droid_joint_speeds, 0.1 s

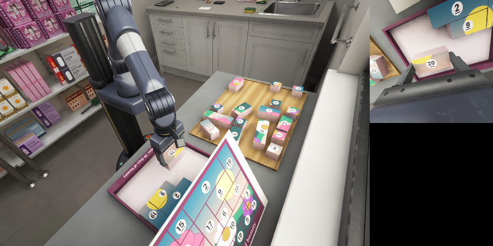R joints 29 48 71 0 62 -24, 525 -253 107, 0 1 -100, -9 -100 -1, 86. Torso joints 556. Base. Camera 843 -542 653, -46 55 -69, 82 56 -10

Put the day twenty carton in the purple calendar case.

[0.44, 0.33, -0.59, -0.04, 0.27, -0.54, 0.30, 0.000, 0.000, 0.000, 0.00]
